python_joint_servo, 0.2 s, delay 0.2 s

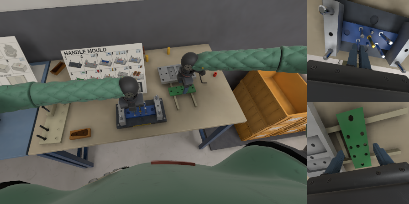R joints 64 55 -97 111 -116 70 -30, 633 -270 910, 1 0 -100, -100 -4 -1, 74. L joints 58 36 -94 123 55 -85 89, 501 34 942, 0 0 -100, 0 -100 0, 6. Torso joints 913. Base. Head -9 60. Camera 130 -13 1655, 49 -8 -87, -15 -99 0
right.servo_j([1.115, 0.957, -1.690, 1.944, -2.029, 1.217, -0.522])
right.gripper.move(0.074)
left.servo_j([1.012, 0.630, -1.649, 2.149, 0.963, -1.488, 1.561])
left.gripper.move(0.006)
torso.move(0.913)
base.move(0.000, 0.000, 0.000)
head.move(-0.154, 1.041)

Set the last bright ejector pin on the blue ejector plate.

left.servo_j([1.021, 0.628, -1.660, 2.149, 0.966, -1.482, 1.567])
left.gripper.move(0.022)
head.move(-0.153, 1.040)
